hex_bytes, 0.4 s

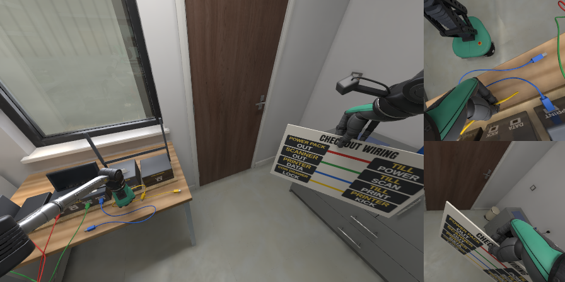R 373 240 330, 0 100 1, 40 -1 91, 0, tips 15 41 124, 22 54 125, 4 53 125, -12 51 121, -27 52 108. L -451 660 417, -38 76 53, -44 -65 61, 0, tips 13 -42 124, 18 -50 125, 3 -45 123, -9 -31 79, -18 -32 72. Base. Head 0 36. Camera 1529, 0 58 81, 100 0 0

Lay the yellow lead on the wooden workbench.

800800800800800800FFF8008008008008008008008008008008008008008008007FD7DD8318177ED80AFFF800800800800800800800800800800800800800800800800800800800800
